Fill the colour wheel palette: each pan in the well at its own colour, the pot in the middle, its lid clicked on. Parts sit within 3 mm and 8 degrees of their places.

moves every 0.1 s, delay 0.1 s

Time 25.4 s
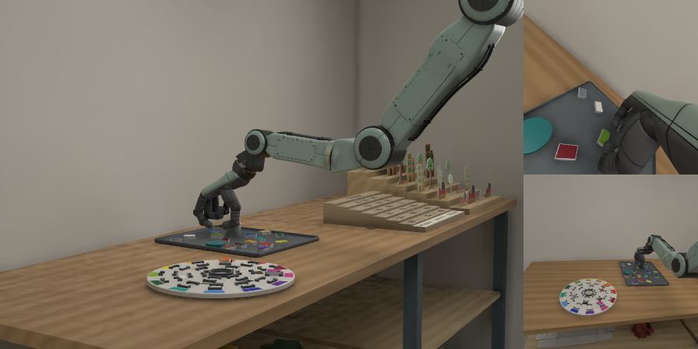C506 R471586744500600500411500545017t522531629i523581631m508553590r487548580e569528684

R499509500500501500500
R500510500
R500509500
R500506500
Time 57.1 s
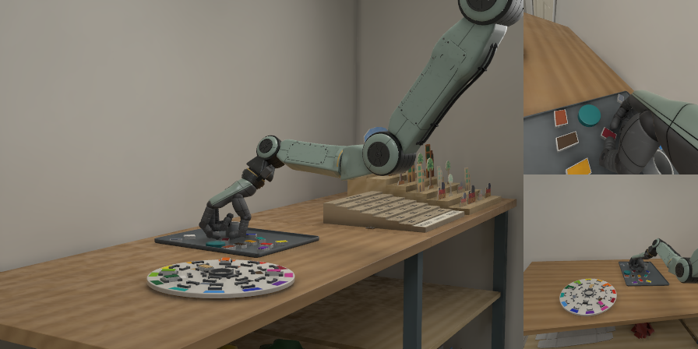C506 R477591727499599487400500506008t522537628i524576630m507553590r487548580e574531683

R500504500
hold
hold
hold
Rt500503500i500497500
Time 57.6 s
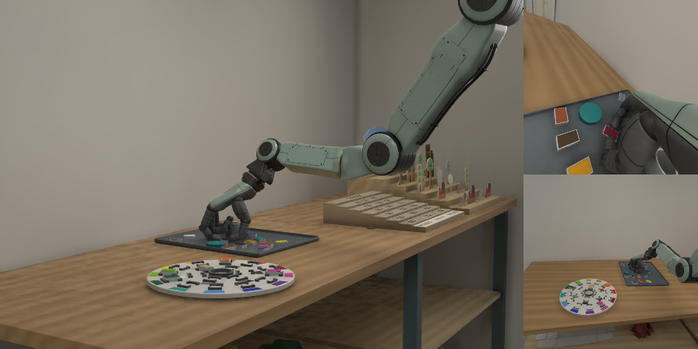C506 R477592727499599487400500506008t522537628i524576630m507553590r487548580e574531683

Rt500504500i500496500
Ri500496500
Rt500499500i500499500
Rt500501499i500498499m500500498r500500499
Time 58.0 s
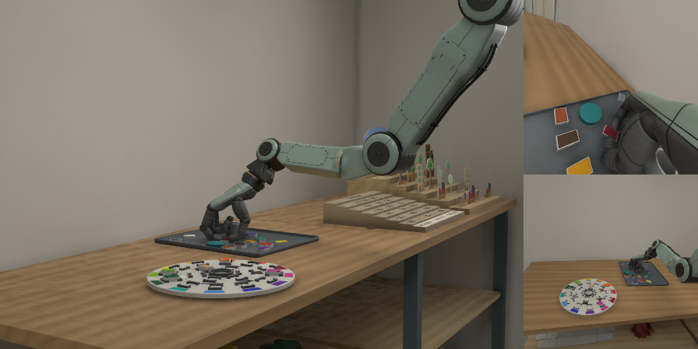C506 R477592727499599487400500506005t522539629i524574631m507553590r487548580e574531683

Rt501503498i501496498m501500496r500500496
R500499500t501505498i501495498
R500497500t501506498i501494498m500500496r500500496
R500495500m500500496r500500497
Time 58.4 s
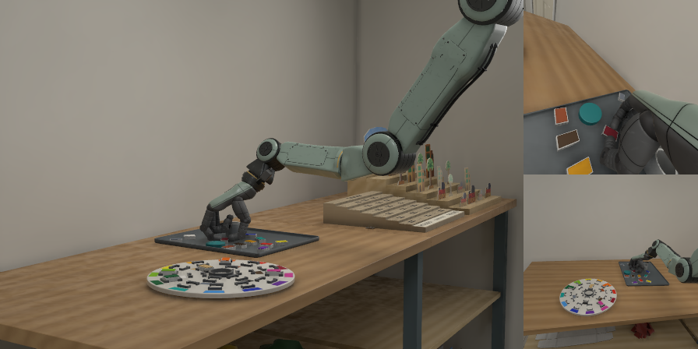C506 R477592727499599487400500506005t522539628i524572630m508553586r487548576e574531683

R500493500m500500496r500500497
R502491495500502500500m500500496r500501497
R504490487500505500500m500500496r500501497
R507491476500508500500
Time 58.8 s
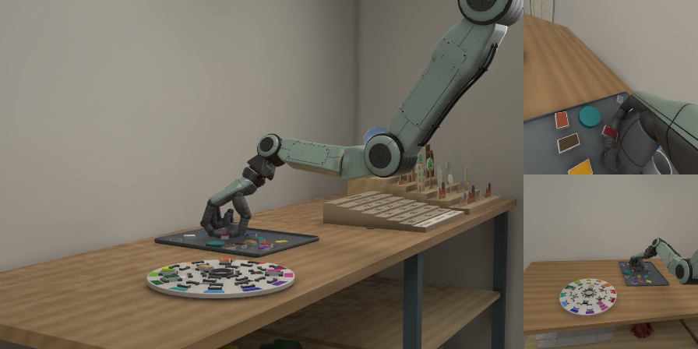C506 R477589725499599487400500509004t522539628i524572631m508553581r487549572e575532682

R510493467500511500500m500500497r500501497
R513495459500513500500
R515496454500515500500m500501497r500501497
R515497451500516500500
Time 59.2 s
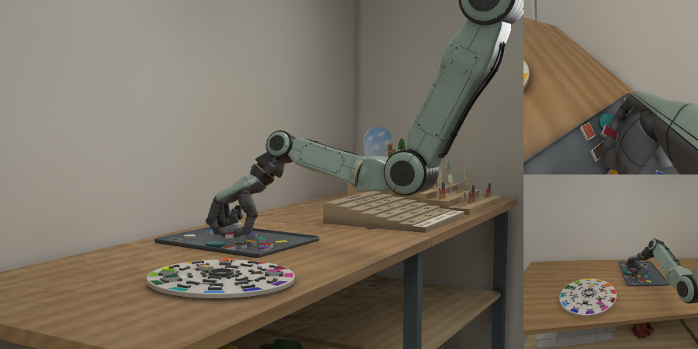C506 R482586710496599488404500526004t522539628i524572631m508553577r487550569e585541670

R515498450499517500500
R515499450499517499500
R516500450500516499500
R515500451500516500500
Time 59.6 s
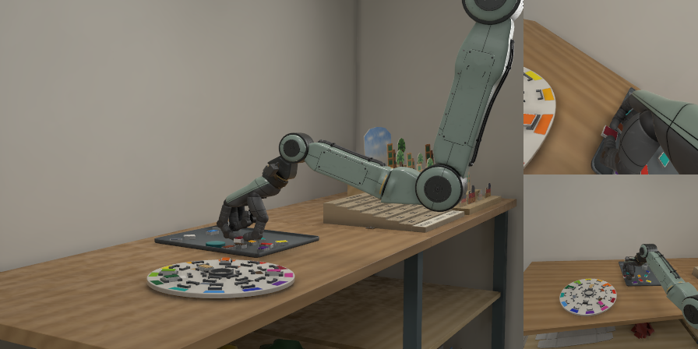C506 R489585688493599489414500551005t522539628i524572631m508554576r487551568e598548655

R515500451499516500500
R515501450499516499500
R515502450499516499500
R515502451499516500500
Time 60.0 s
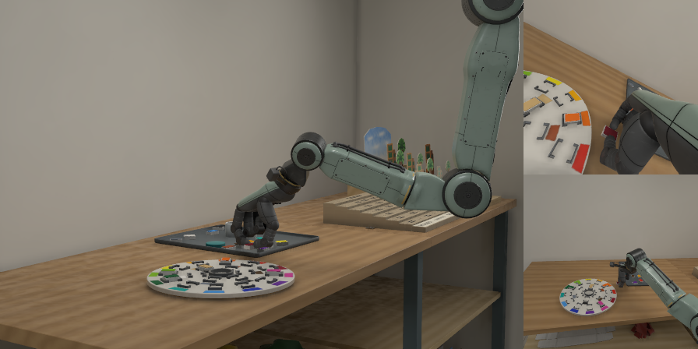C506 R497585663490599492431499573005t522539628i524572631m508554576r487551568e610550646

R514502452499516500500
R513503457499514499500
R511504463499512498500
R508505471499509498500
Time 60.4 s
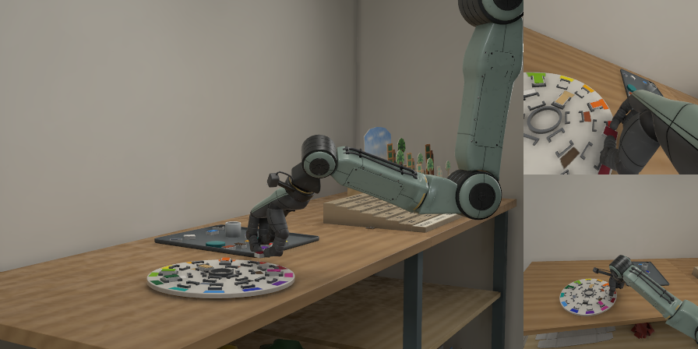C506 R503585647488599494447499585005t522539628i524572631m508554576r487551568e611550644

R505505480499506499500
R502503488499504499500
R501501496
hold
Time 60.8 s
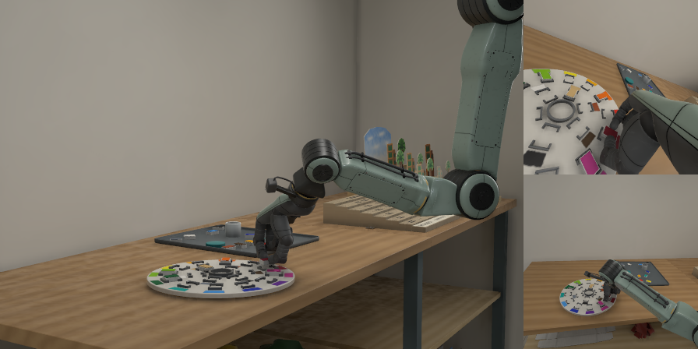C506 R505587639488599494455499589005t522539628i524572631m508554576r487551568e609550642

hold
hold
R500502500
R500504500
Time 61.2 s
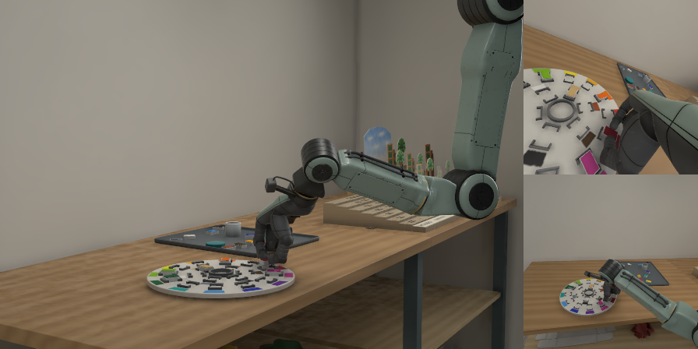C506 R505587639488599494455500589005t522539628i524572631m508554576r487551568e609550642

R501504500
R501504500
R500504500
R500504500
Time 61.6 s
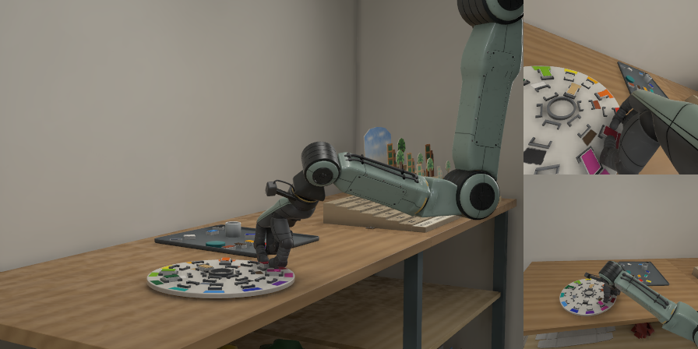C506 R505589639488599494455500589005t522539628i524572631m508554576r487551568e610550642

hold
R500501500
hold
hold
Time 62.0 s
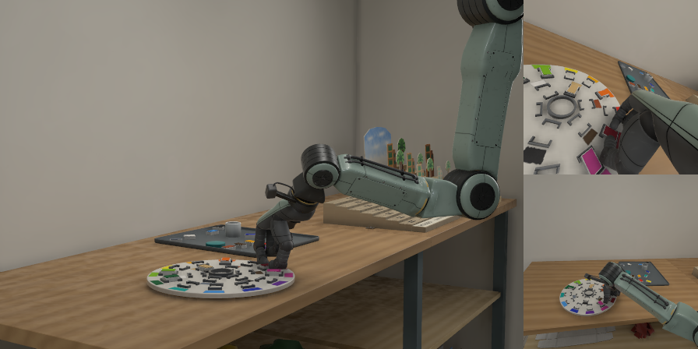C506 R505590639488599494455500589005t523539628i524572631m508554576r487551568e610550642

Rt500504499i501496498r500501500
Rt500501499i500498499
Rt500499500i500501500r500499500
Rr500499500
Rt500499500i500501500
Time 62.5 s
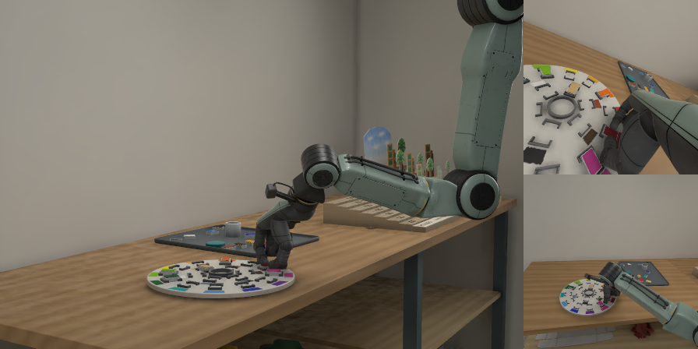C506 R505590639488599494455500589006t522538628i524573631m508554576r487551568e610550642

Rt500499500i500501500
Rt500497500i499503500
Rt500496500i499504500
Rt500498500m500499503r500499502
Rm500499507r500499506
Rr500499506
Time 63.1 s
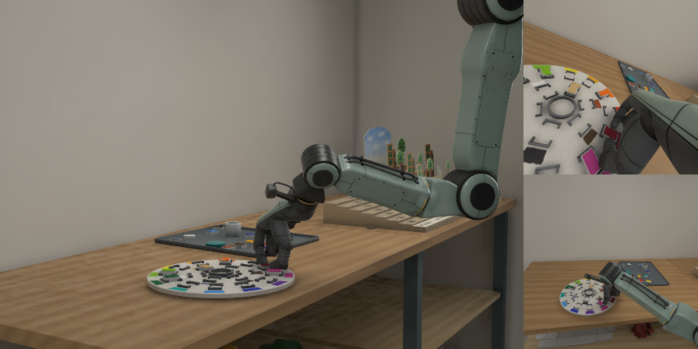C506 R505590639488599494455500589012t522535628i523577631m508554576r487550568e610550642

R500498500m500500506r500499506
R500496500m500500506r500499505
R500493500m500500506r500500505
R500491501
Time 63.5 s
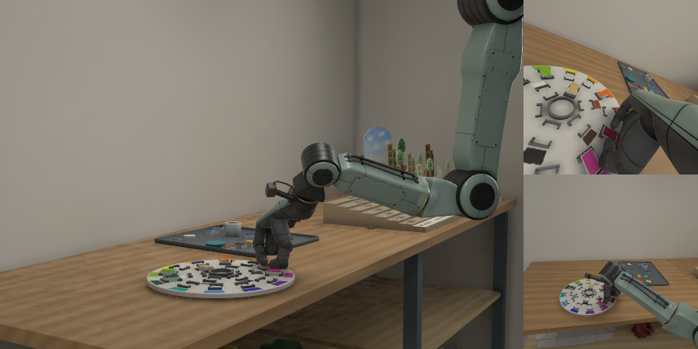C506 R505589639488599494455500589011t522535628i523578631m508553585r487548576e610550642

R499490509501501500500m500500502r500500502
R498491520501503500500m500500501
R497493531500505499500r500500501
R496495539500506499500
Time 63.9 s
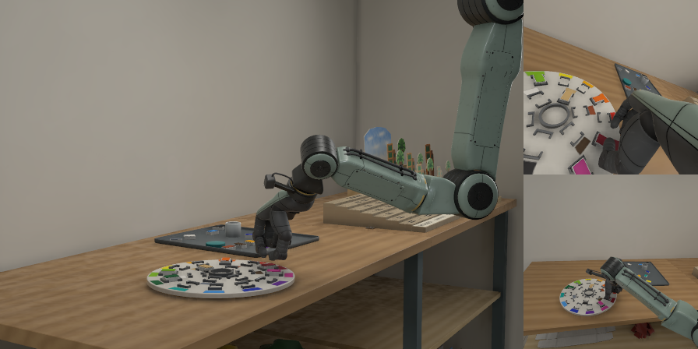C506 R504585643488599495457499590011t522535628i523578631m508552589r487548579e609550642

R495497546501507498500m500500501
R495498550501508498500
R495499552501508498500
R495500552502508498500
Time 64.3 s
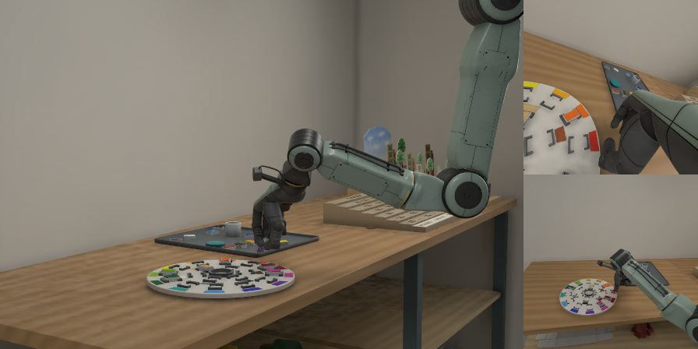C506 R502583666491599496468501595011t522535628i523578631m508552590r487549580e603549645

R495500552502508499500
R495500552501508499500
R495500552501508498500
R495501552502508498500
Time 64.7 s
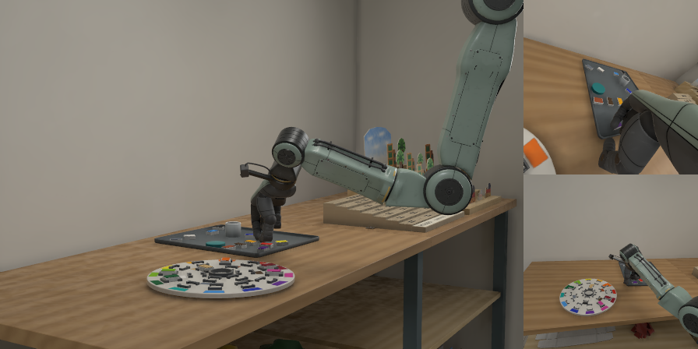C506 R500583686493600498478501598011t522535628i523578631m508552590r487549580e598548648

R494502552502508498500
R494502552501508499500
R494502552501508499500
R495502552501508498500
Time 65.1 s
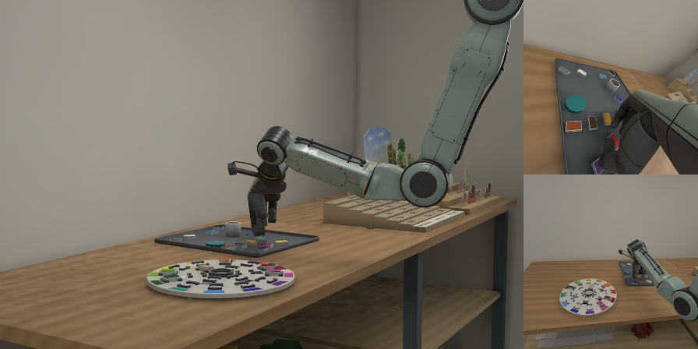C506 R497584709496600499490501599011t522535628i523578631m508552590r487549580e588545656

R495503551501508498500
R494503548501508499500
R495503542501507499500
R496503534501505499500
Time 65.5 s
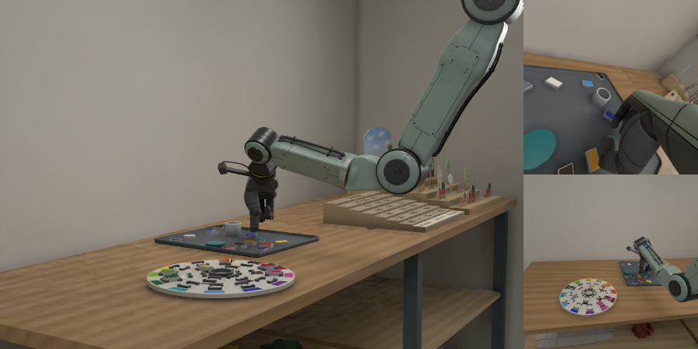C506 R495586732498600499502501600011t522535628i523578631m508552590r487549580e577539666

R497504525501504499500
R498504516
R499502507501501500500
hold
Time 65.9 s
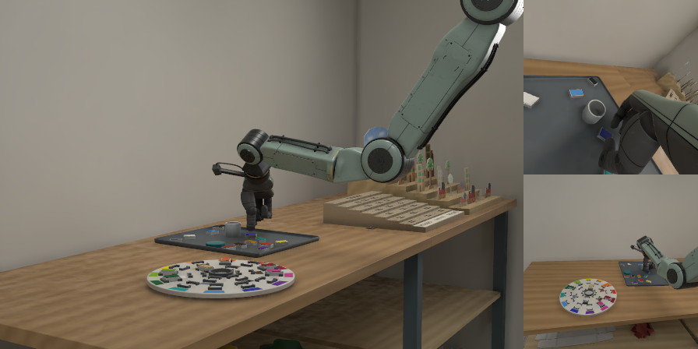C506 R494587744500600500508500600011t522535628i523578631m508552590r487549580e571534672

hold
R500500500
R499501500t500501500i500498499
R499505500m500500499
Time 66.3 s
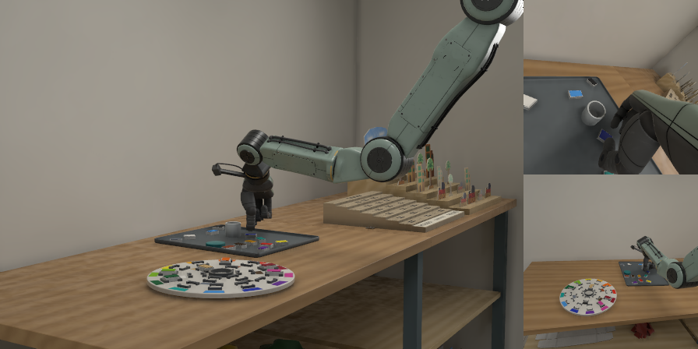C506 R494587744500600500509500600011t522535628i523578631m508552590r487549580e571534672

R500508500t501504499i501496498m500500497r500500497
R500509500t500499500i500499500m499500500r500499500
R500509500t500501500i500498500m499500500r500500499
R500507500t500499501i500501501m500500502r500500502
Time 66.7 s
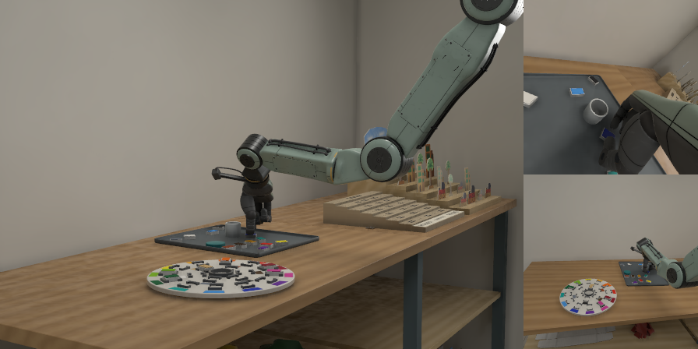C506 R494590744500600500509500600008t523537628i524575630m508552588r487548578e571534672

R500504500i500499500r500500501
Ri500501500r500500501
hold
hold
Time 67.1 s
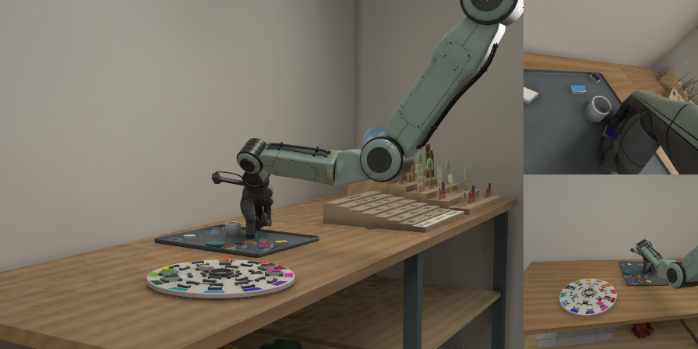C506 R494592744500600500509500600009t523536629i524576630m508552590r487548580e571534672

Rt499503500i500496501
Rt499505500
Ri501495500
Rt500499499i500499499
R500501500t501501498i501497498m500500498r500500499
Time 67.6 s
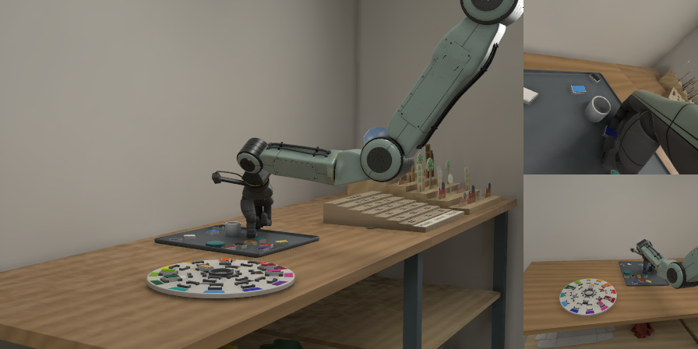C506 R494592744500600500509500600005t521539629i524573631m508552590r487548580e571534672

Rt502503497i501495497m500499496r500500496
R500499500t501505498
R500497500t501506498i501495498m500500496r500500496
R500495500m500500496r500500497
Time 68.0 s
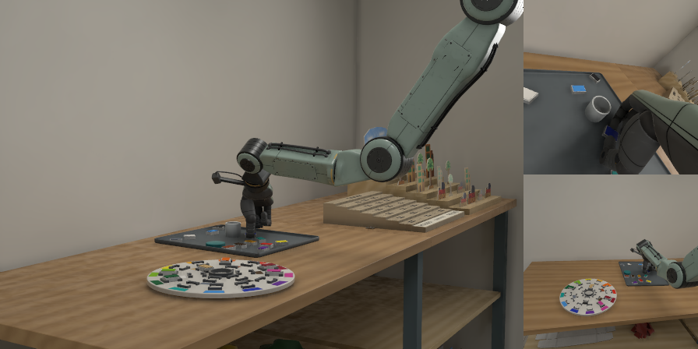C506 R494592744500600500509500600004t523538628i524572630m508552586r487548576e571534672

R500492500m500500496r500500497
R500491496500498500500i500494498m500500496r500501497
R500491488500494500500m500500496r500501497
R500493478500491500500
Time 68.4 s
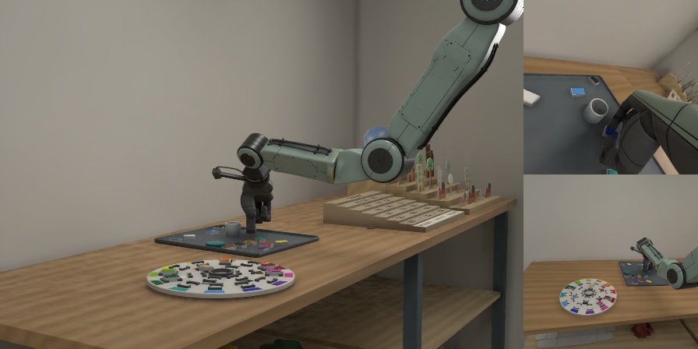C506 R494589743500600500506500600004t523539628i524572631m508552581r487549572e572534672

R500494471500488500500t500505498m500500497r500501497
R499496465500485500500
R499497461500483500500m500501498r500501497
R499497459500482500500
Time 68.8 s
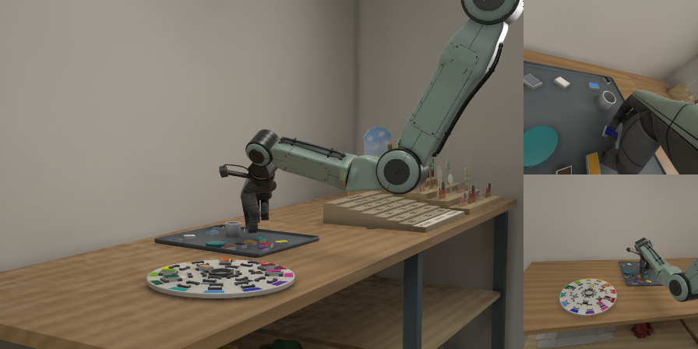C506 R494586729500600501486499599004t522539628i524572631m508552577r487550569e579540665

R499498458499482500500m500502499r500502499
R499499458499482500500
R499499459499482500500
R499499459499482500500
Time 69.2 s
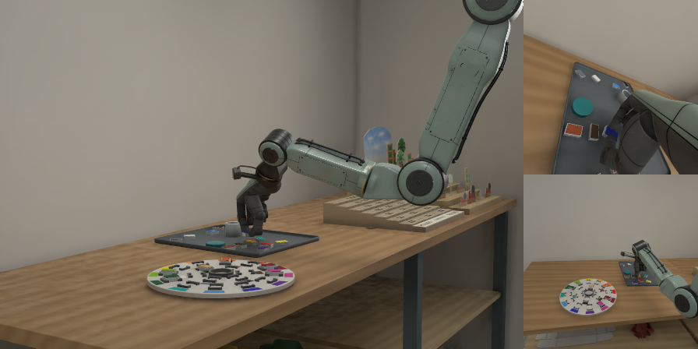C506 R493585711500600501459499591005t522539628i524572631m508554576r487552568e588545657

R499499458499482500500
R499499458499482500500
R499499459499482500500
R499500459499482500500
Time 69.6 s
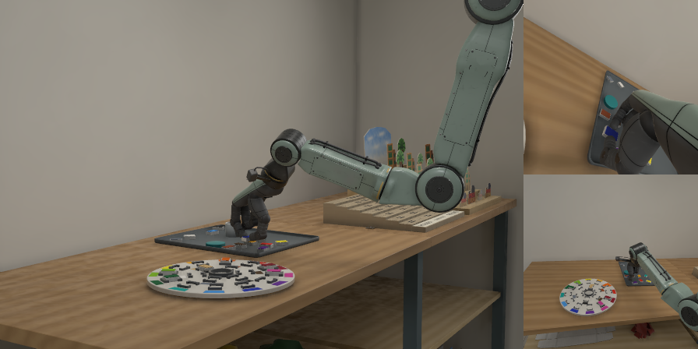C506 R493585690500600501433500574005t522539628i524572631m508554576r487552568e598548651

R499500458500482500500
R499500458499482500500
R499500459499482500500
R499500459499482500500
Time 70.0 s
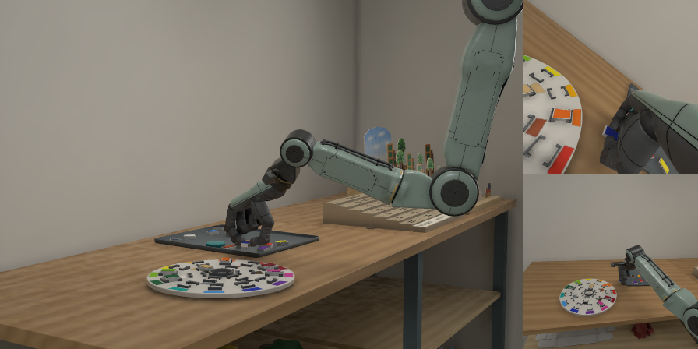C506 R493585673500600501417500556005t522539628i524572631m508554576r487552568e602549648

R499500458499482500500
R499500458499482500500
R499501459499482500500
R499501459499482500500
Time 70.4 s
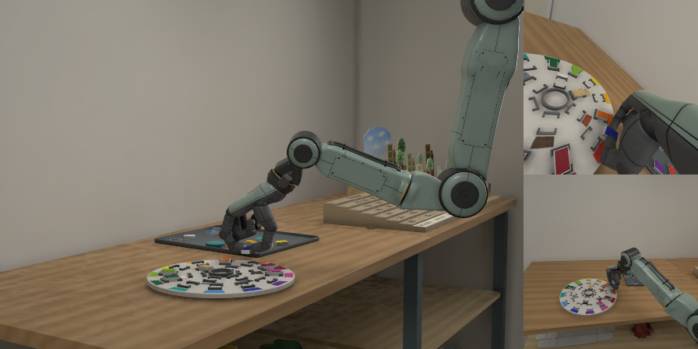C506 R493585655500600501405500531005t522539628i524572631m508554576r487552568e606550646

R499500458499482500500
R499500458499482500500
R498501459499482500500
R498501459499482500500
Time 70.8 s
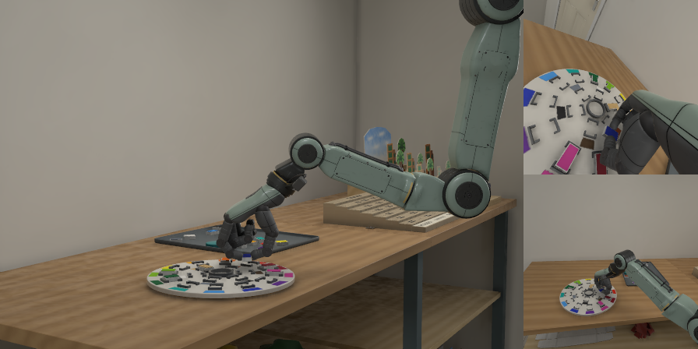C506 R493585636500600501400500503005t522539628i524572631m508554576r487552568e606550645

R498501459499482500500
R499502459499483500500
R499502459499483500500
R499501463499484500500
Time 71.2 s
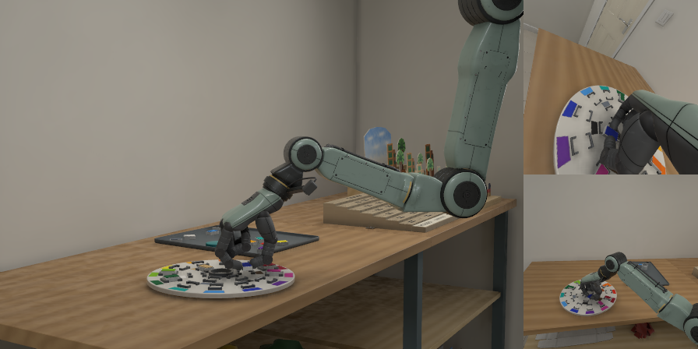C506 R493586617500600501403500476005t522539628i524572631m508554576r487552568e604549643

R499502469499486500500
R499503477499490500500
R499503483499493500500
R499502490500496500500
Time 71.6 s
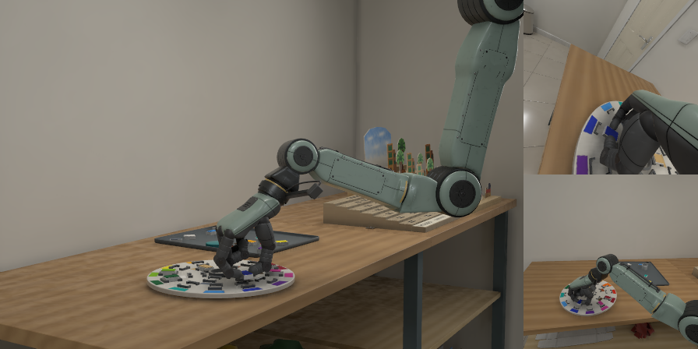C506 R492587605499600500409500458005t522539628i524572631m508554576r487552568e600549641

R500501496500498500500
hold
hold
hold
